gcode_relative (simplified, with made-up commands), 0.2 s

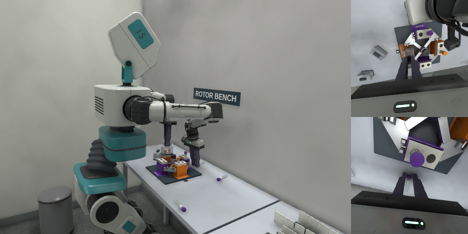R 479 -53 710, 19 3 -98, -15 99 0, 25. L 318 20 838, -5 -9 -99, 0 -100 9, 11. Base. Camera -306 -1068 1232, 52 84 -18, 85 -52 3

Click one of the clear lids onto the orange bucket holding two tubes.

T2 G91 G1 X-1.4 Y-2.9 Z-2.9 A2.8 B-1.5 C-0.1 S7.3
